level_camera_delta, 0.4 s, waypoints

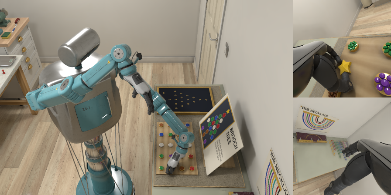R -37 766 852, 0 100 0, 61 0 -79, 96, tips 15 -12 123, 21 106 124, 4 106 125. L 113 1372 943, 0 100 0, 61 1 80, 19, tips 17 -23 106, 17 -71 108, 6 -44 74. Base. Camera 1386, -2 65 76, 100 3 0

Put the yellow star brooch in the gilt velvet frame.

R500500500 L501502501500500500494t500497500i501508500m500500501 B500500500
